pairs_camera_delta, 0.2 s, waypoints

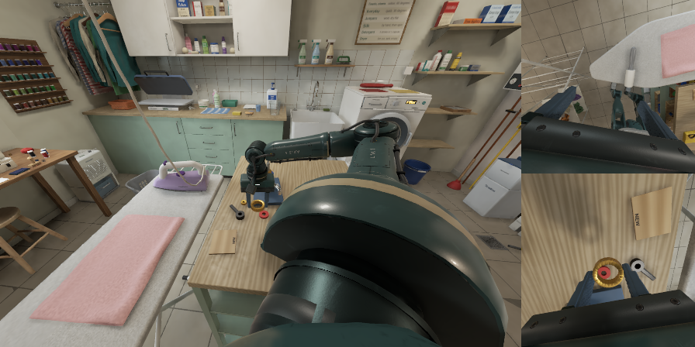R -11 112 639, 0 84 55, -100 2 -3, 51. L -515 196 -49, 0 84 55, 53 -47 71, 110. Base. Head -58 33. Camera 565, 0 -84 -55

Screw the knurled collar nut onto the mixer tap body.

R: position x=+7 y=-55 z=+4 rotation rx=+0.0 ry=-2.1 rz=-1.4 grip=-10 | L: position x=+0 y=+0 z=+0
